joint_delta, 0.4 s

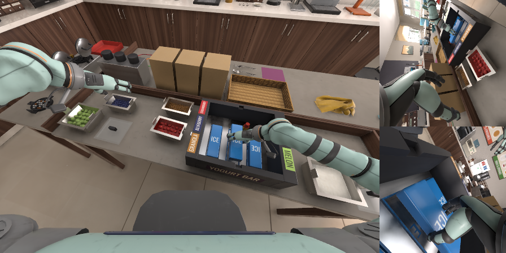R joints 24 67 -39 118 84 -51 -24, 404 -224 65, 24 -6 -97, 23 97 0, 49, tips 13 7 105, 19 69 106, 3 69 106. L joints 41 86 -23 125 103 -59 -23, 471 255 309, 56 12 -82, -21 98 0, 66, tips 13 0 104, 20 -78 105, 5 -79 106. Torso joints 264. Base. Head 0 50. Camera 122 0 607, 56 0 -83, 0 -100 0

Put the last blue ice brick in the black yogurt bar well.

R495493495492483503504485t501529495i499482497m500489498 L500500500500500500500499t500500500m500500500 E500500
